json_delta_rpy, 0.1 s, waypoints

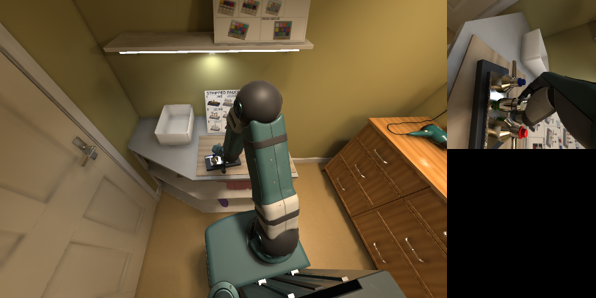R 532 52 106, 33 -37 -87, 75 66 0, 14, tips 15 27 124, 16 67 125, 6 43 74. Base. Head -12 52. Camera 14 157 821, 61 -13 -78, -21 -98 0

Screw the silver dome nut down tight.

{"arm": {"position": {"x": 0.0, "y": 0.1, "z": 0.1}, "rotation": {"roll": 3.5, "pitch": 3.1, "yaw": -4.6}, "thumb": {"thumb_x": 0.0, "thumb_y": -1.5, "thumb_z": 1.0}, "index": {"index_x": -1.1, "index_y": -0.2, "index_z": 0.1}, "middle": {"middle_x": -0.1, "middle_y": 0.1, "middle_z": 0.3}}, "base": {"forward": -0.2, "left": 0.0, "turn_left": -0.1}}
